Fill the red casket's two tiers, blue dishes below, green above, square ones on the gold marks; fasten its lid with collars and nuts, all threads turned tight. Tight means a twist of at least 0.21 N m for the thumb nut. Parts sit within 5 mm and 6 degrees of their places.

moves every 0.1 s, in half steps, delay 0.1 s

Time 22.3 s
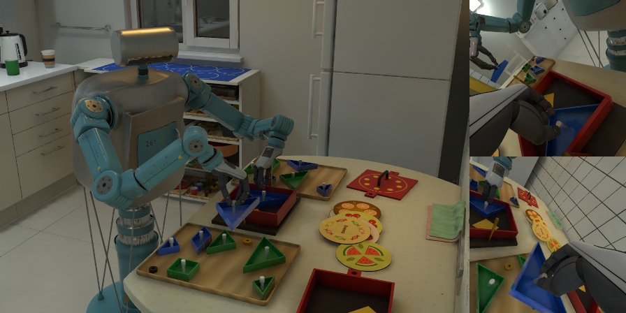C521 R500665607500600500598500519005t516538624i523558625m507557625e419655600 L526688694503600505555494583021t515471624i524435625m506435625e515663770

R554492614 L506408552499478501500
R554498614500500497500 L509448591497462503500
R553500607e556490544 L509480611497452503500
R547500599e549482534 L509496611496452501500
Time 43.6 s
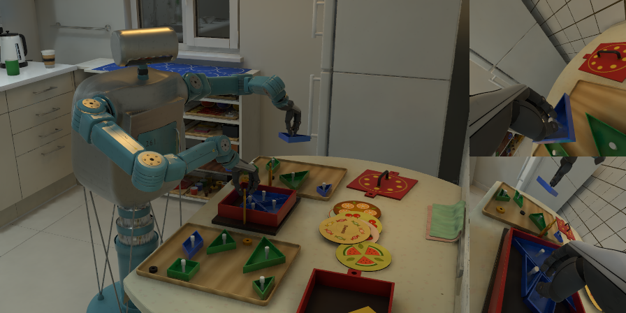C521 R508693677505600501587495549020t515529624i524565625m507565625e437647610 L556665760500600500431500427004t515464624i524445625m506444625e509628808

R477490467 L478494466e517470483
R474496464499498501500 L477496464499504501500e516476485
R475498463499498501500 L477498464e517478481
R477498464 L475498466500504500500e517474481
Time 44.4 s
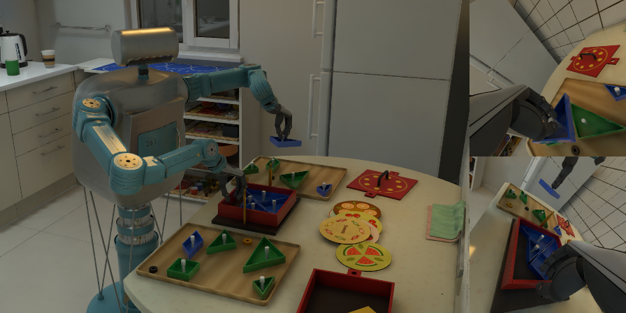C521 R493690656503600501585497553021t515529624i524565625m507565625e418642593 L543664739500600500425500433004t515464624i524445625m506444625e519614794

R427500395500496503500 L430498398500512500500e543434392
R430500395498496504500 L433498401500514500500
R429502397498494504500 L431498399500516500500e516414374
R430506401498494504500 L431502399501518501500e499404366
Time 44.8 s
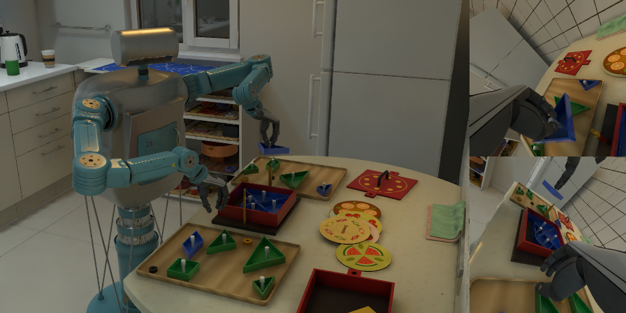C521 R480690637502600500583499555021t515529624i524565625m507565625e401638586 L530664721501600501420501440004t515464624i524445625m506444626e526605777

R436506404500496503500 L433498401500520500500e487430368
R447510421500496503500 L431500399499526501500e479456374
R460514441 L431500399499530501500t500491497e470466379
R478518468499498501500 L431500399500532500500e467478388
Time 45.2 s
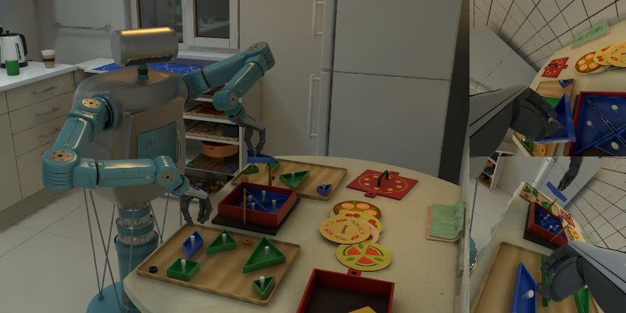C521 R467692617500600500581500558021t515529624i524565625m507565625e380634583 L514664697502600501410502456004t515464624i524445625m506444626e522588743

R492520489 L431502399500536500500e468492400
R500514500 L434514402499538501500e467510404
L438530410499536501500
L453556431500526500500e479546423
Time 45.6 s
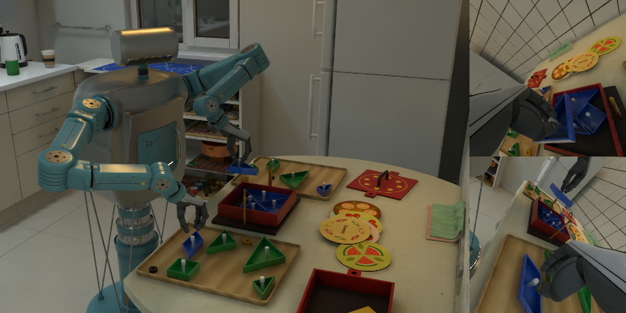C521 R466695616500600499581500559021t515529624i524565625m507565625e379634584 L501666679502600501403502478004t515464624i524445625m506444626e517587726

L470578457500518500500e490562443
L486580480e497556462
R500500500 L497568494
L500546500497500500500
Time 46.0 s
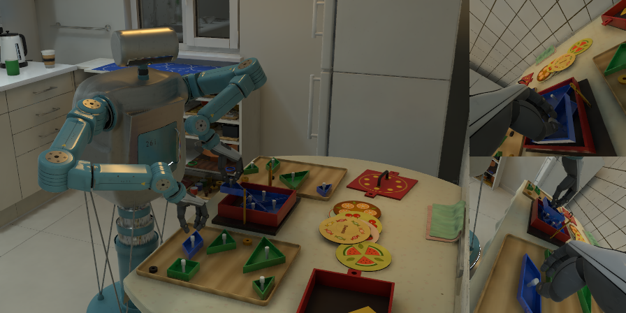C521 R466695616500600499581501559021t515529624i524565625m507565625e379634584 L496682671502600502401502489004t515464624i524445625m506444626e513600712

L501530501
hold
L500504500
hold
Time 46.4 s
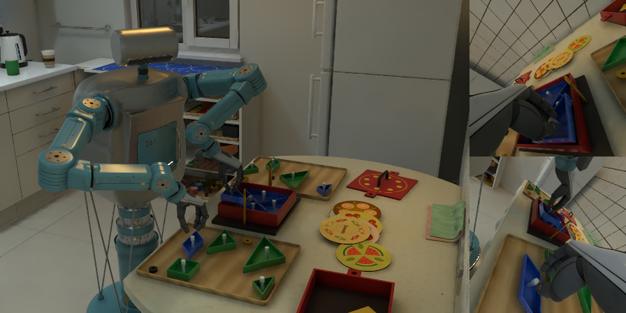C521 R466695616500600499581501559021t515529624i524565625m507565625e379634584 L496686671502600501401502489004t515464624i524445625m506444626e514603711

hold
hold
R501512499 L503504503503502497500
R503524500 L504510504506504494500
R501532501 L504520502
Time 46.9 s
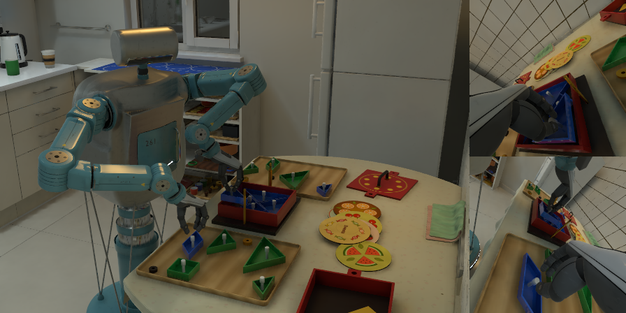C521 R466697616500600499581500559021t515529624i524565625m507565625e380635584 L496687671504600503401504490004t515464624i524445625m506444626e513603710

R501530501 L503526500503502497500e502528493
R500524500 L497526500e503536494
R500516500 L493522498e504534496
L494516497
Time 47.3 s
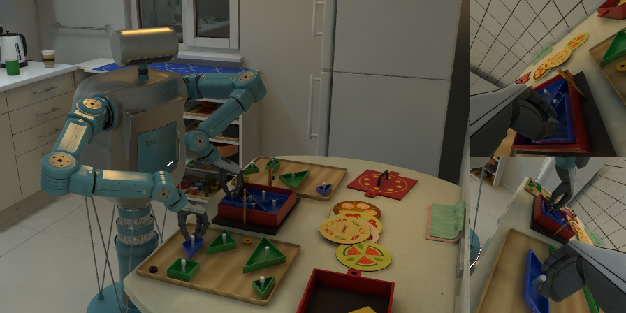C521 R466702616500600500581501559021t515529624i524565625m507565625e380637584 L496692671505600504401506491004t515464624i524445625m506444626e514608709

L496510498
hold
R500500500
L500500500
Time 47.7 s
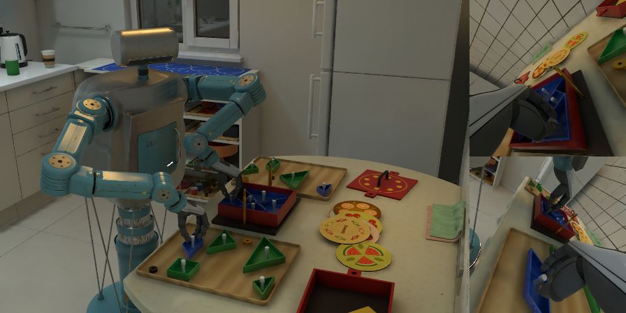C521 R466703616500600499581500559021t515529624i524565625m507565625e380638584 L495694671505600504401506491004t515464624i524445625m506444626e514611708

hold
hold
Rt501504500i500495500m500495500 L500504500
L500508500
Ri500494500 L500514500
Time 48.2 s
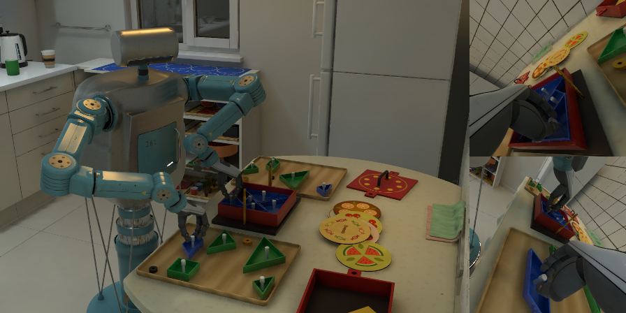C521 R466703616500600499581501559015t515532624i524562626m507561625e381638584 L496695671505600504401506491004t515464624i524445625m506444626e514612708

Rt500503501i500494500m500495500 L500520500
Ri500494500m500495500 L500524500
Rt500503500i500494500m500495500 L500524500t500492498i499504499m499506497e503528503
Rt500503500i500497500m500495500 L500520500e507530507
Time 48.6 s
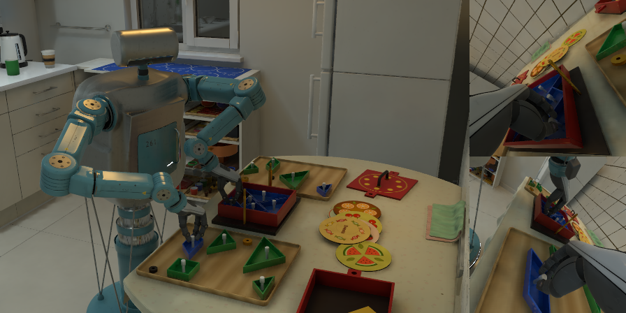C521 R466702616500600499581500559007t515534625i524556626m507556625e381637584 L496699671505600504401506491004t515464624i524445625m506444626e513616708

Rt500501499i499499499m500495500 L500514500e507526507
Rt500504499i499497499m500499500
Rt501509497i499495498m499499498
Rt501510497m499499498 L500502500
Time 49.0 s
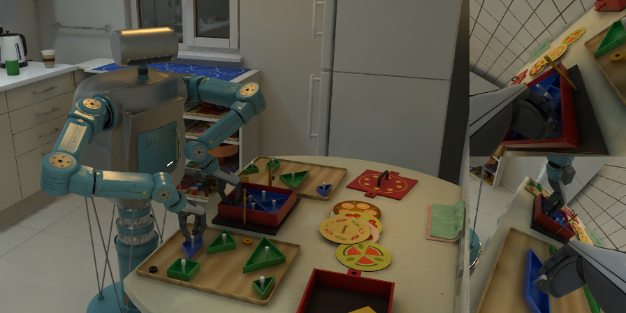C521 R466703616500600499581500559006t515533625i524555626m507554626e381637584 L496701671505600504401506491004t515464624i524445625m506445625e514619709

Ri499495498m500497498
hold
R500500500t501508498m500497499
hold
R500496500 Lt500496499i499502499m500502499
R500488500 Lt499500500i500501500m500501500
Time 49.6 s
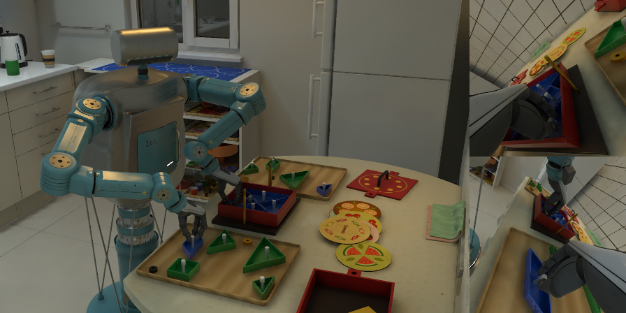C521 R466703616500600499581500559004t515535624i524555626m506554625e380637584 L496701671505600504401506491004t515464624i524445625m506445625e514619709

R500482500t501509497i498494498 Lt500501500i500499500m500499500
R500480500 Lt500502500i500498500m500498500
R503470503m500496498 Lt500502500i500497500m500497500
R505458509 L500502500t500502500
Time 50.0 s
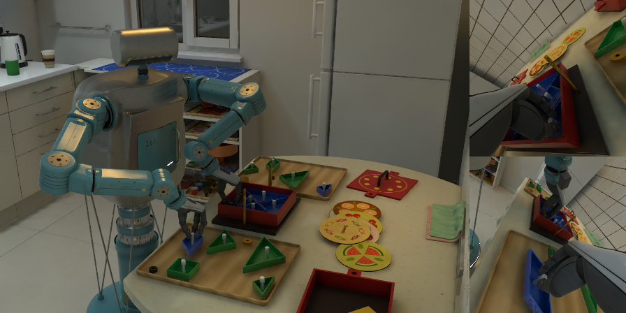C521 R466699616500600499581501559004t515536624i524555626m506555625e380636584 L496701671505600504401506491008t514466624i524443626m506443625e514619709

R508448517 L500492500i500498500m500498500
R511446523501500499500t502510497i499493498 L500478500t501500500i500498500m500498500
R516454534t502511497 L515462507499494501500i500498500
R526466550e540490498 L542452521499484501500
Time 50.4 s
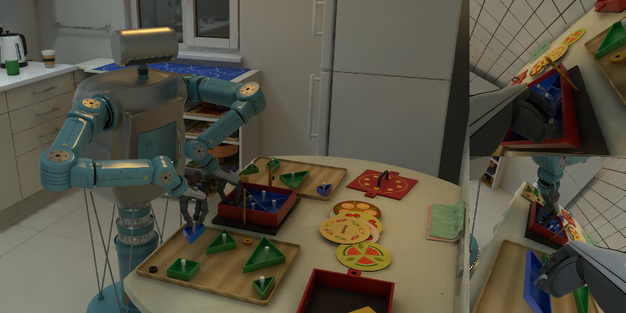C521 R468688620501600500581500559004t515535624i524555626m506554625e382633583 L496698671505600504401505491012t515467624i524441626m506441625e515617710

R534478564e555494500 L570458535499472501500m501499500
R537484570 L591472546499464501500
R537488573 L602486552499458501500
R538488574501500499500 L606492553499458501500e531490573
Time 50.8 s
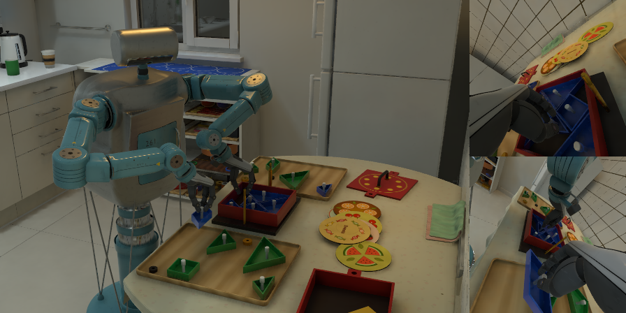C521 R475684633500600500581500559004t515536624i525554626m506555625e395633584 L511691679503600503405504470012t515467624i524439626m506440625e523612725

R539492579 L606496556499458501500e525494570
R538496580 L606498556500458500500e520496564
R541498583 L605500555500458500500e516502557
R542500584 L606500553497458500500e512504550
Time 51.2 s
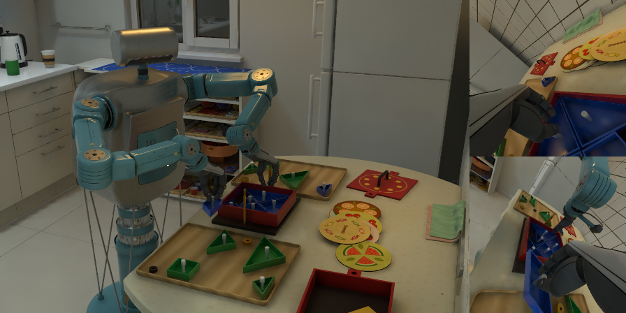C521 R482683647501600500581499559004t515536624i525554626m506555625e407635587 L531690689501600503417503445012t515467624i524439626m507440625e527611736

R543502586501500499500 L606500553497458500500e509508544
R543500589 L605500555497458500500e506510533
R543500589 L605502555499458499500e504510524
R545500590 L605502555499458499500
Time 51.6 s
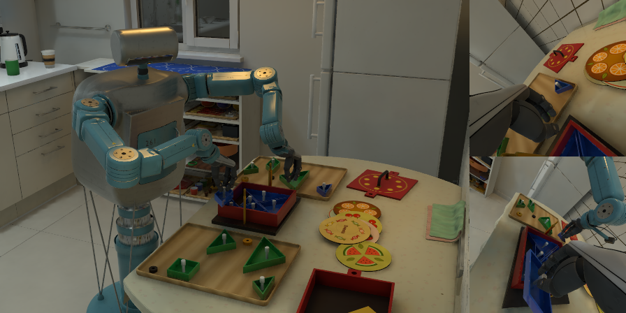C521 R492683668501600501581499559004t515536624i525554626m506555625e428638599 L556690702499600501441501420012t515467624i524439626m507440625e529613746

R543502589500498497500 L602502552499460499500
R542504587 L595504550499462499500
R538504577 L581508541499468499500
R533506563501500499500i497493497 L563516531499474499500
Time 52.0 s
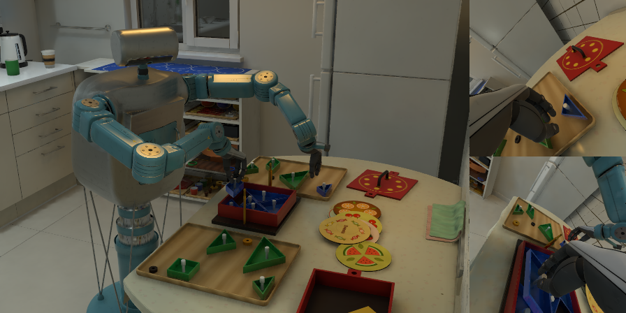C521 R500683684501600501580498559004t515536624i525554626m506555625e439639609 L575690712499600500463500407012t515467624i524439626m507440625e530617745

R522510543 L541518519499484499500
R509516521 L517520506500494497500
R503514506 L503516500
hold
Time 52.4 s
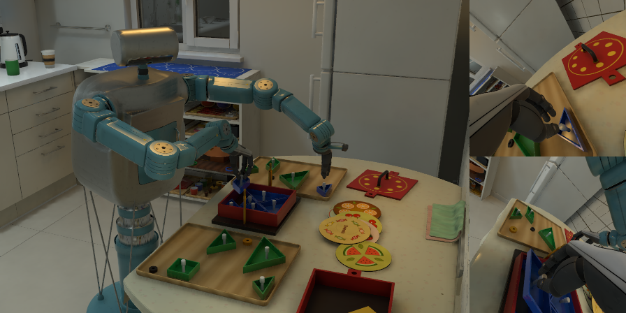C521 R505686694502600501580498559004t515536624i524555626m506554625e445642618 L584694716499600500476499403012t515467624i524439626m507440625e529623740

hold
hold
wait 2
R499506496501500499500 L500506500t500504500i500496500m500496500
R497512491e493502490 L500512500
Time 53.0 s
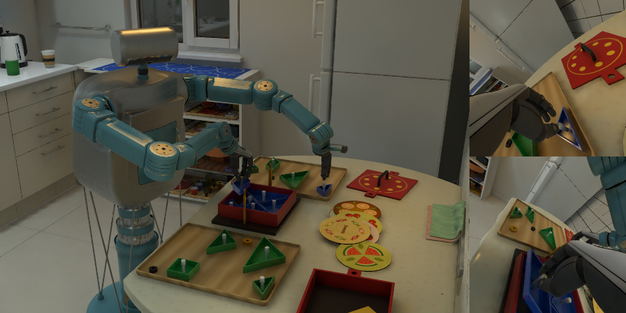C521 R505686694502600501580497559004t515536624i524555626m506554625e445642618 L584695716500600500476500403012t515467624i524439626m507439625e529623740

R499520493503500500500 L500518497t500504500m500496500
R500524497 L500520497
R499526501 L500522500
R498522504 L499524501
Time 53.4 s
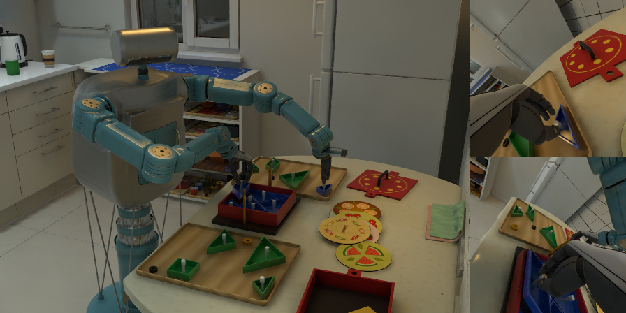C521 R505691693502600503580496559004t515536624i524555626m506554625e443644617 L584699716500600500476500403021t515471624i524436626m507435625e528626739

R497516506 L500522500
R498510504 L500514500
L500508500
hold
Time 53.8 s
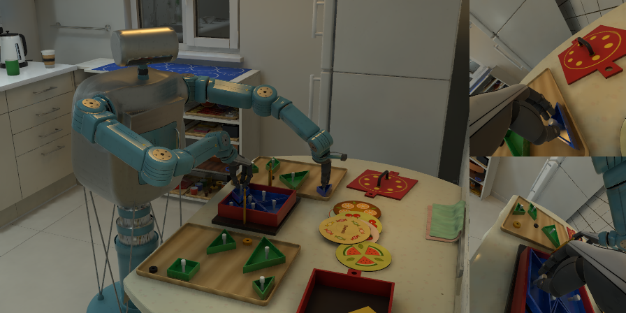C521 R505694694502600503581496559004t515536624i524555626m506554625e443646618 L584703716500600500476500403021t515471624i524436626m507435625e528628738

hold
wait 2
R500502500 Lt500495500i499506500m500505500
R500506500
R500516500 Li500506500m500505500
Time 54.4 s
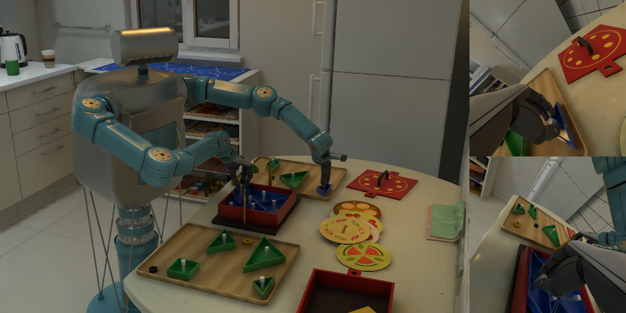C521 R505694694502600503580496559004t515536624i524555626m506554625e443646618 L584703716500600500476500403017t515469624i524438626m507437625e528629738

R499522501 Lt500496500i500506500m500505500
R499524501 Lt500496500i500506500m500505500
R500524500 Lt500496500i500507500m500505500
R500520500 Lt500499500i500503499m500501500
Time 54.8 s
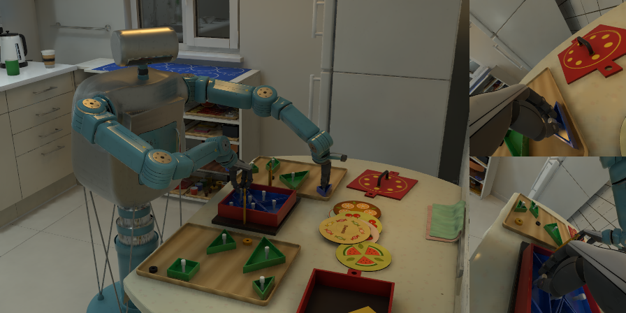C521 R505699694502600503581496559004t515536624i524555626m506555625e442649618 L584703716500600500476500403006t515465625i524445627m507443626e528629738

R500512500 Lt500495498i499503498m500502498
R500506500 Lt501491497i499503498m499504498
Lt501489496i499504498m499505497
Li499505498
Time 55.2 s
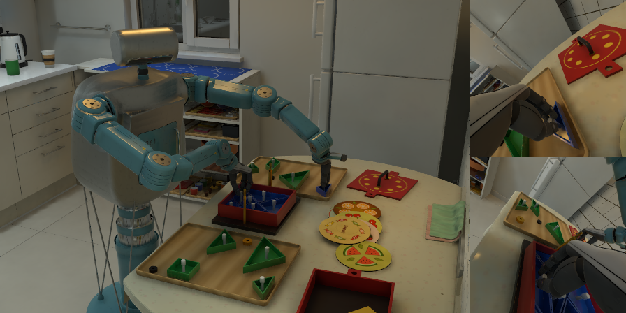C521 R505701694503600503580496559004t515536624i524555626m506554625e442650619 L584703716500600500476500403005t515464624i524446626m506443625e528629738

Lt501490497i498506498m500505498
hold
hold
Rt501505499i499496499m500498499 L500490500
Rt501500500i500499500m500499500 L500480500e503480503
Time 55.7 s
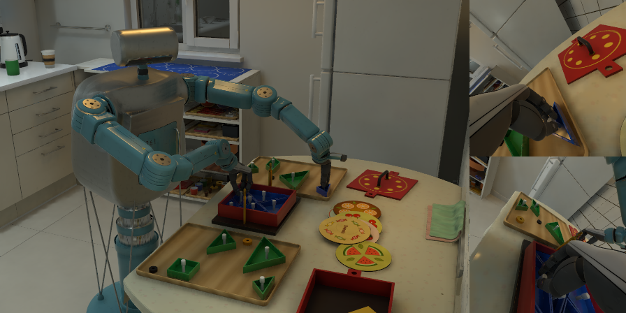C521 R505701694503600503580496559004t515536624i524554626m506554625e442650619 L584703716500600500476500403004t515463624i524446625m506443625e528629738

Rt500499500i500501500m500501500 L499470499500502500500
Rt500499500i500502500m500502500 L496464496
Rt500498500i500503500m500503500 L493454493501506501500
R500500500t500497500i500503500m500504500 L488444487500510503500
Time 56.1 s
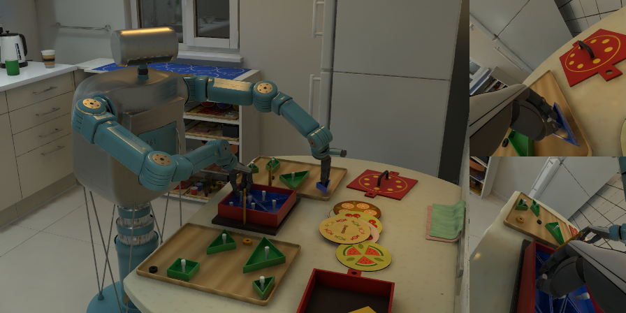C521 R505701694502600503580496559007t515534625i524557626m506556625e442650619 L583696716500600500474500403004t515463624i524446625m506443625e529622740

R500486500t500493499i499509499m500509500 L474446475500518500500
R500466500t500495500i500508499 L461458462500528500500
R500434500t500498500i500506500 L450470451500536500500
R499410496i500502500e514446486 L443478444500542500500e498466504
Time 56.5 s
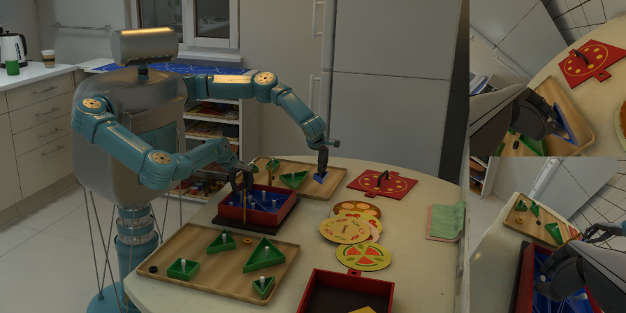C521 R505696694502600503580496559021t515528624i524564625m506564625e443647618 L577686709500600500459500409004t515463624i524446625m506443625e529615745

R489402474501506501500 L439484439500544500500
R476410449500514503500 L436488436501546501500
R465432423499520501500 L435494435501548501500
R457456406499524501500 L432496435500550500500
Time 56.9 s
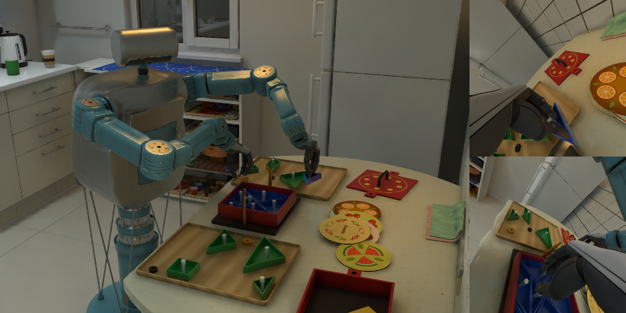C521 R502679689502600503583497555021t515529624i524565625m506565625e442638612 L566683698500600500435501424004t515463624i524446625m506443625e529610744

R454476394499526501500 L431498433500550500500e493484476
R451486391500528503500 L431498431500550500500e492486472
R451492391500528503500 L431500431500552500500e491488467
R451498391499528501500 L428500431500554500500e489488466
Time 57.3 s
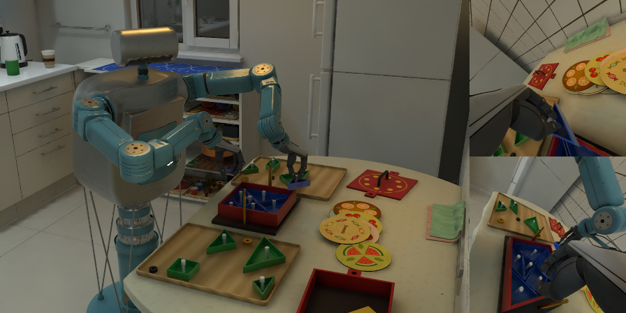C521 R491672665502600502593497537021t515529624i524565625m506565625e423634594 L550683682501600501410501457004t515463624i524446625m506443625e527607738

R451500391499528501500 L427502429500554500500
R451502391498528504500e402484458 L427502429500554500500
R451500391498526504500 L429504432500552500500
R453500393499526501500 L434504436500548500500
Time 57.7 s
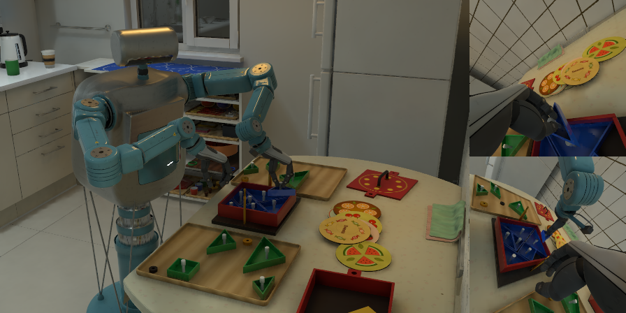C521 R481672642501600501598499517021t515529624i524565625m506565625e402632585 L534683667502600501400502495004t515463624i524446625m506443625e525606730

R451502391499528501500 L442506445499540501500
R451500391500528503500 L456508457499532501500e489500474
R456500399500526503500 L476512475500518500500
R458500407499524501500 L492516491t500491497i499505498m500506497
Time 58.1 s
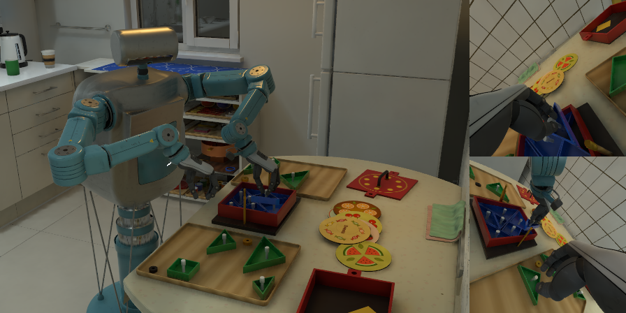C521 R471672619500600501600500497021t515529624i524565625m506565625e381629583 L523685657502600500403502522004t515463624i524446625m506443625e522606724

R465500423499520501500 L499512499499502501500
R472500439499516501500
R483500459499510501500
R489500474500506500500
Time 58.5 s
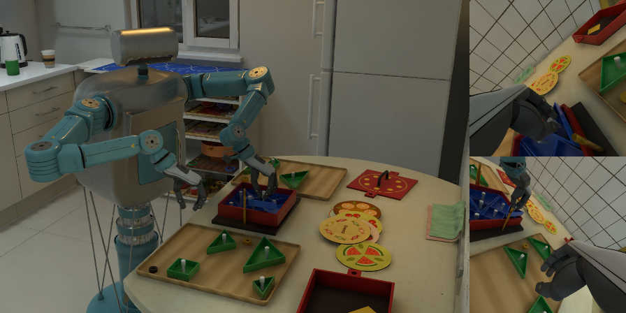C521 R464672604500600500599500484021t515529624i524565625m506565625e371627584 L523686656502600500403502524003t515464624i524447625m506443625e523607724

R495500489
hold
R500500500
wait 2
L500502503500506497500
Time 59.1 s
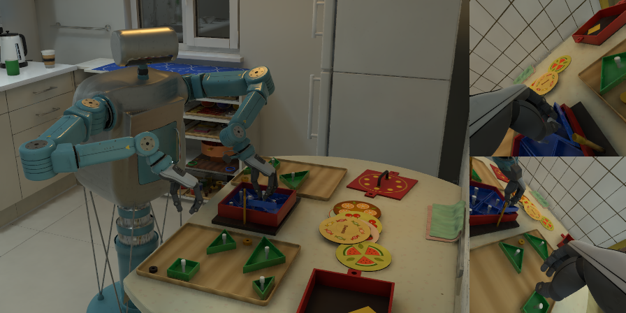C521 R463672602500600501598500482021t515529624i524565625m506565625e370627584 L523686656502600500403502524003t515464624i524447625m506443625e523608724

L498508507500510497500
L498516507500512497500
L498524504500510497500
L500528500
